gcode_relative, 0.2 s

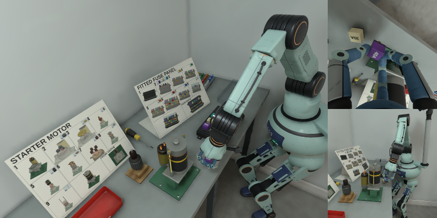R 471 199 76, 18 -17 -97, 70 72 0, 17, tips 0 -35 147, 5 4 145, -6 4 146. Base. Camera 651 717 774, -5 -80 -60, -99 14 -10

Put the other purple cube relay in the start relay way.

G91 G1 X-16.2 Y-34.3 Z23.5 A1.4 B0.9 C-9.4 S33.7
M100 (thumb) 0.0 16.6 -12.7
M100 (index) -15.2 -8.1 -24.0
M100 (middle) 16.4 -9.3 -24.6
